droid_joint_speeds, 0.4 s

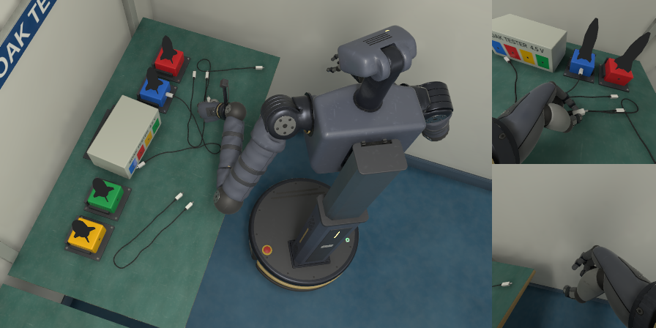R joints 7 30 -41 132 -5 -74 97, 452 -79 143, 32 56 -76, 87 -50 -1, 23, tips 15 21 125, 15 73 125, 6 44 74, -10 40 66, -21 40 59. L joints -34 29 8 131 -10 -71 127, 373 406 76, 67 -13 -73, 2 -98 19, 0, tips 16 -37 124, 16 -57 125, 7 -45 62, -10 -43 56, -22 -42 51. Torso joints 762. Base. Camera -563 477 1635, 39 -10 -91, -14 -99 5

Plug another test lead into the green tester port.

[-0.01, 0.00, 0.00, -0.01, -0.01, 0.01, 0.00, 0.76, 0.000, 0.000, 0.000, 0.000, 0.000, 0.000, 0.000, 0.000, 0.000, 0.000, 0.000, 0.000, 0.000, 0.000, 0.000, 0.05, -0.31, 0.38, -0.07, -0.10, -0.49, 0.34, 1.00, 0.000, 0.000, 0.000, 0.000, 0.000, 0.000, 0.000, 0.000, 0.000, 0.000, 0.000, 0.000, 0.000, 0.000, 0.000, 0.004, 0.000, 0.000, 0.000]
